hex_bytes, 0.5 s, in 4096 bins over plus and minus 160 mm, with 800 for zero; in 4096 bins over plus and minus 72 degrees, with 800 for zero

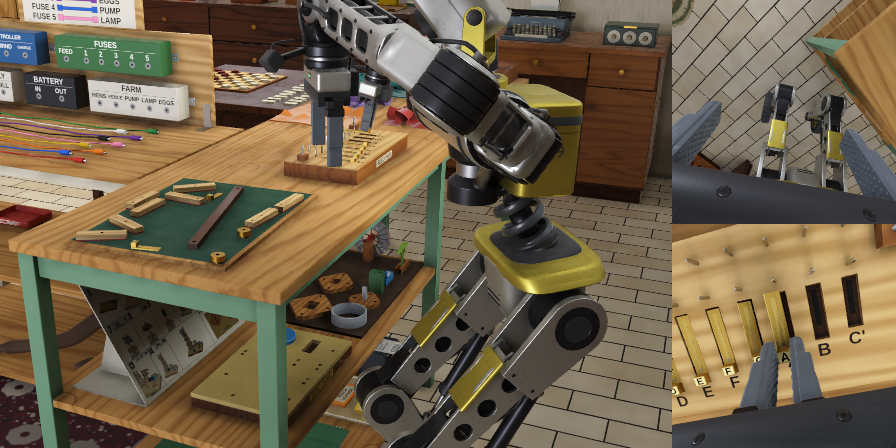R 82 524 2125, -18 98 8, 39 0 92, 13. L -13 330 1206, 0 100 0, -21 0 98, 110. Base. Camera 1371, 0 35 94, 100 -1 0

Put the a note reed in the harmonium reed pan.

7EB82082D800800800FF4800800800800800800000800800800
